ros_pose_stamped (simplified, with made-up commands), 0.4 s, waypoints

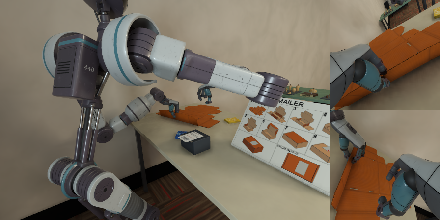R 735 -206 154, 8 12 -99, 59 80 14, 34, tips 24 21 139, 23 96 141, 8 54 93. L 685 13 43, 15 -5 -99, -95 28 -16, 0, tips 22 -48 153, 30 -67 155, 6 -67 154. Base. Camera -433 -581 481, 82 50 -29, 50 -86 -9
right_pose: {position: {x: 0.7351, y: -0.2056, z: 0.1537}, orientation: {x: 0.311, y: 0.948, z: 0.068, w: 0.020}}
right_gripper: {position: 0.0335}
right_thumb: {thumb_x: 0.0237, thumb_y: 0.0211, thumb_z: 0.1385}
right_index: {index_x: 0.0232, index_y: 0.0957, index_z: 0.1405}
right_middle: {middle_x: 0.0084, middle_y: 0.0544, middle_z: 0.0928}
left_pose: {position: {x: 0.6846, y: 0.0135, z: 0.0431}, orientation: {x: -0.598, y: 0.797, z: -0.065, w: 0.047}}
left_gripper: {position: 0.0000}
left_thumb: {thumb_x: 0.0215, thumb_y: -0.0482, thumb_z: 0.1532}
left_index: {index_x: 0.0297, index_y: -0.0667, index_z: 0.1547}
left_middle: {middle_x: 0.0057, middle_y: -0.0673, middle_z: 0.1544}
base: {forward: 0.0000, left: 0.0000, turn_left: 0.000}

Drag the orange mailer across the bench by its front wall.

right_pose: {position: {x: 0.7359, y: -0.2053, z: 0.1538}, orientation: {x: 0.311, y: 0.948, z: 0.068, w: 0.019}}
right_gripper: {position: 0.0337}
right_thumb: {thumb_x: 0.0239, thumb_y: 0.0210, thumb_z: 0.1384}
right_index: {index_x: 0.0234, index_y: 0.0955, index_z: 0.1402}
right_middle: {middle_x: 0.0084, middle_y: 0.0543, middle_z: 0.0933}
left_pose: {position: {x: 0.6756, y: 0.0120, z: 0.0431}, orientation: {x: -0.619, y: 0.781, z: -0.064, w: 0.049}}
left_thumb: {thumb_x: 0.0254, thumb_y: -0.0801, thumb_z: 0.1395}
left_index: {index_x: 0.0291, index_y: -0.0468, index_z: 0.1452}
left_middle: {middle_x: 0.0067, middle_y: -0.0553, middle_z: 0.1493}
base: {forward: -0.0001, left: -0.0005, turn_left: 0.000}
